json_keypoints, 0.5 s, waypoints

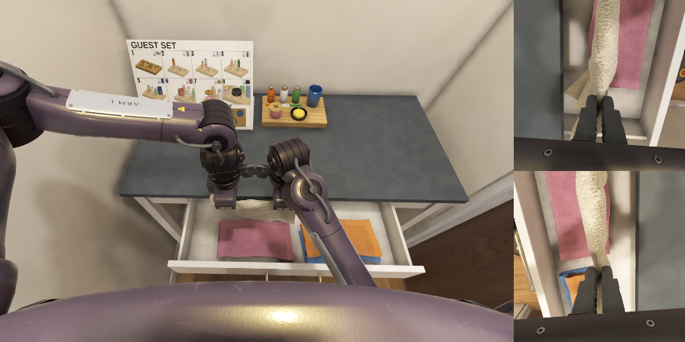R 396 -61 903, 0 0 -100, 100 -2 0, 5. L 400 72 902, 0 0 -100, -100 2 0, 6. Base. Head 0 57. Camera 125 1 1487, 54 0 -84, 0 -100 0
{"right": {"points": [396.4, -61.0, 1023.4, 383.6, -61.2, 903.4, 409.0, -61.7, 903.4]}, "left": {"points": [399.5, 72.1, 1022.5, 386.8, 72.4, 902.5, 412.4, 71.7, 902.5]}, "base": [0.0, 0.0, 0.000], "head": [0.002, 1.001]}

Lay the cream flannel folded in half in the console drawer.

{"right": {"points": [409.5, -61.1, 980.2, 395.7, -61.3, 860.2, 422.4, -61.8, 860.1]}, "left": {"points": [413.5, 71.0, 979.7, 399.8, 71.2, 859.8, 426.7, 70.5, 859.7]}, "base": [0.0, -0.1, 0.000], "head": [0.003, 1.000]}
